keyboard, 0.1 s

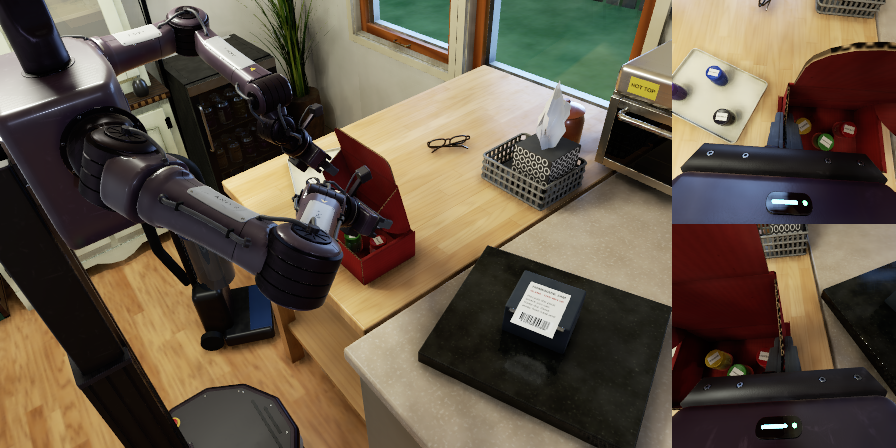R 31 743 871, 61 66 43, 58 0 -82, 2. L -86 713 1053, 49 81 33, 55 0 -83, 2. Base. Camera 887, -7 64 76, 99 10 0

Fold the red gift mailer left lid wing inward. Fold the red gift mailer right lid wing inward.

R> a3 f4 s1 i2 e1 l2 x2 L> a3 f4 s3 i1 q1 l3 x2
